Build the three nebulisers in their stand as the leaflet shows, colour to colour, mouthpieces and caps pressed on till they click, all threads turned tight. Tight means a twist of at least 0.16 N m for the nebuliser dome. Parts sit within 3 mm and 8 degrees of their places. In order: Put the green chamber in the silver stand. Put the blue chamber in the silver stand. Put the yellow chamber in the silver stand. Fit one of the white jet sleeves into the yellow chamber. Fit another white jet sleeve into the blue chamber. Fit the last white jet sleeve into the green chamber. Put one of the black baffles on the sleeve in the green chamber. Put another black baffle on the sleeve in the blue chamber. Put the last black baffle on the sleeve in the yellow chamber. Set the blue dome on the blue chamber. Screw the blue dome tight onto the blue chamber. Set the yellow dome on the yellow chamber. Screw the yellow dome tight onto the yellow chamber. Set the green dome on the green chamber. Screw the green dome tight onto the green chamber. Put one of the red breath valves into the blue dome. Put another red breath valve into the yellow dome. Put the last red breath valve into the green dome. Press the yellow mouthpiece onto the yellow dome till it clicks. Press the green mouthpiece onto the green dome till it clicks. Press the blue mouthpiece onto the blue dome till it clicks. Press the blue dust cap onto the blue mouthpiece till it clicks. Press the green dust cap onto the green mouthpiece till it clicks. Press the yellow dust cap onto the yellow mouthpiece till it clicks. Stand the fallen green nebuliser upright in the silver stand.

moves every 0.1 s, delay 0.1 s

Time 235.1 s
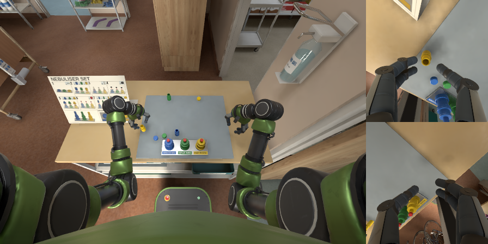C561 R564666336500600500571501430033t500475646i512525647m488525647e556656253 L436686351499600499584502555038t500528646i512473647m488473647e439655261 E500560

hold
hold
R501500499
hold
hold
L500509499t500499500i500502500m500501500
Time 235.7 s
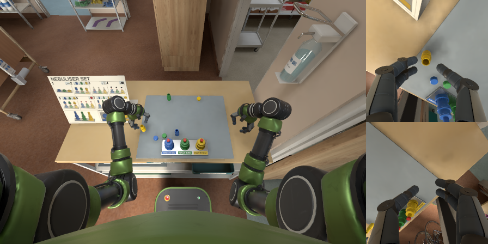C561 R569666337500600500570501428033t500475646i512525647m488525647e557656255 L436686351499600499584502555038t500528646i512473647m488473647e439655261 E500560

L499517499t500494499i500505499m500505499
L499522499t500496500i500504500m500504500
L499521499t500495500i500506500m500505500
L500514499t500496500i500505500m500505500
Lt500495500i500505500m500505500
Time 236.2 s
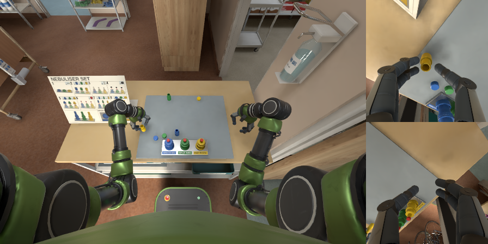C561 R569666337500600500570500428033t500475646i512525647m488525647e557656255 L436693351499600498584502555029t500524645i512478647m488478647e439655260 E500560

Lt500497500i500502500m500502500
Lt500494498i500505498m500505498
L500500499t500497500i500504500m500503500
Lt500496500i500505500m500504500
Lm500503501
Lt500496500i500505500m500504500
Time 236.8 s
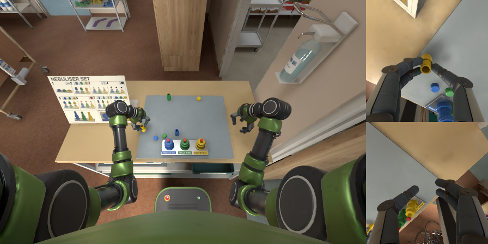C561 R569666337500600500570500428033t500475646i512525647m488525647e557656255 L436694351499600499584502555016t500517645i512484646m488484646e439655259 E500560

Lt500501500i500501500m500505500
Lt500496499i500503499m500503499
Lt500489496i500508497m500507497
Lt500483492i500512495m500510495
Lt500487494i500509496m500509496
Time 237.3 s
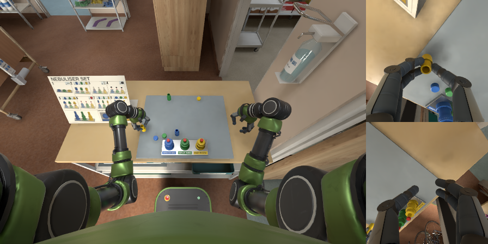C561 R569666337500600500570500428033t500475646i512525647m488525647e557656255 L436694351499600499584502555011t500515645i512487646m488486646e439655260 E500560

Lt500488495i500510496m500510496
Lm500511496
Li500511496
Lm500512496
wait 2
L500491499t500488495i500511496m500512495
L502480499
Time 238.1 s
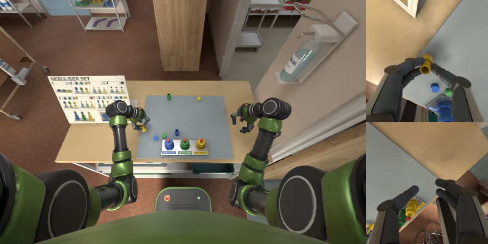C561 R569666337500600500570500428033t500475646i512525647m488525647e557656255 L436694351499600499584502555010t500514644i512487646m488486646e439655259 E500560

L508465497500501500500
L516454494500501501500
L529449490500502501500
L541451486
L552458482499502501500
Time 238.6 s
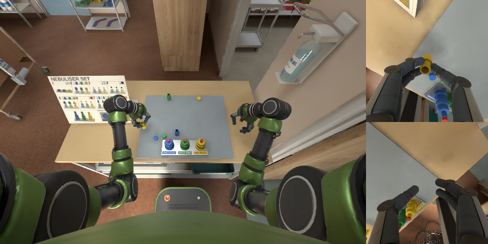C561 R569666337500600500570500428033t500475646i512525647m488525647e557656255 L440681350498600499584502554010t500514644i512487646m488486646e439655261 E500560

L559467479t500485494i500513495m500514495
L563475478499502501500t500484493i500514494m500515494
L565481477
L567486477499502500500
L568490477499502500500
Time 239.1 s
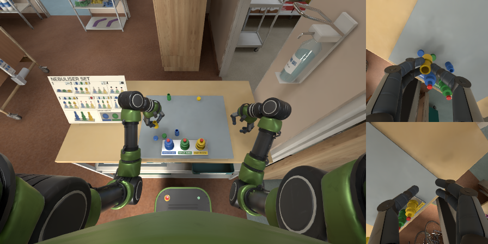C561 R569666337500600500570500428033t500475646i512525647m488525647e557656255 L463668343496600498586504552010t500514644i512487646m488486646e444655260 E500560

L568493477499502500500
L568495477499502501500
L569495476499502501500
L569496476499502500500
L568496476499502500500
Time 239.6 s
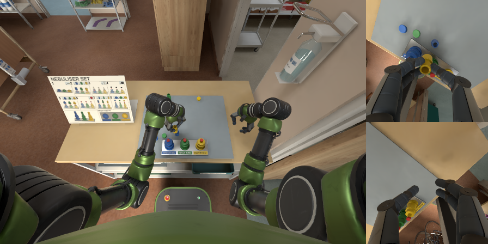C561 R569666337500600500570500428033t500475646i512525647m488525647e557656255 L490665334494600497587507549010t500514644i512487646m488486646e449655260 E500560

L567497477500502500500
L561499479500502500500
L553502481500502500500
L539505485499502500500
L526507490
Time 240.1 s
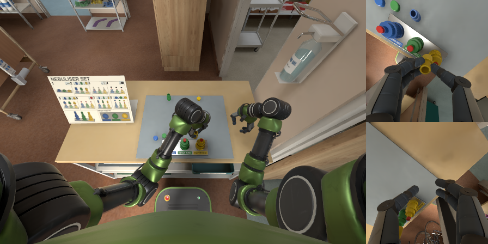C561 R569666337500600500570500428033t500475646i512525647m488525647e557656255 L516665326493600496588508547010t500514644i512487646m488486646e458653263 E500560

L514506494
hold
hold
hold
L499500499
